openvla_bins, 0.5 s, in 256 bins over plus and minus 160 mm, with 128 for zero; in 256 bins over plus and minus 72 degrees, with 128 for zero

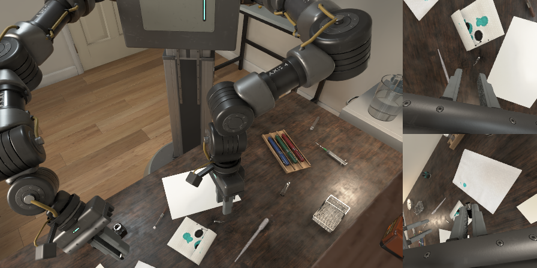R -169 244 564, 64 68 35, -76 64 13, 9. L 57 177 684, 2 82 57, -34 -53 77, 30. Base. Camera 707, 0 -71 -71

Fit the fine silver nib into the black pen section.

128 128 128 128 128 128 0 128 149 147 143 150 149 69 128 128 128
